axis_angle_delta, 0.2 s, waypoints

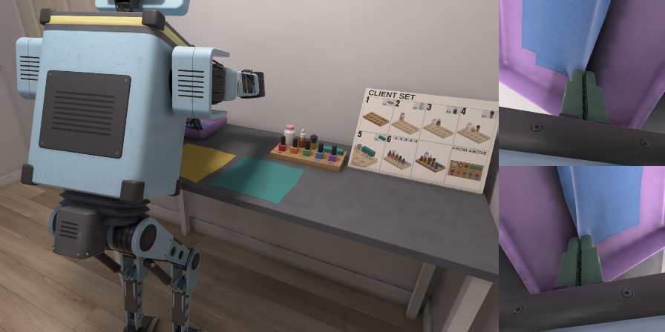R 514 -8 833, 47 -9 -88, 86 -17 48, 2. L 563 204 835, 47 -10 -88, -86 18 -48, 2. Base. Camera -724 -582 1314, 86 23 -45, 26 -97 1

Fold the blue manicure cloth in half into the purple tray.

right position: -0.8 0.0 -0.2; rotation: -0.54 -0.84 0.00 1.1; gripper: 0.0
left position: -0.8 0.3 -0.2; rotation: 0.05 -0.83 0.56 1.2; gripper: 0.0
base: 0.0 0.0 0.0
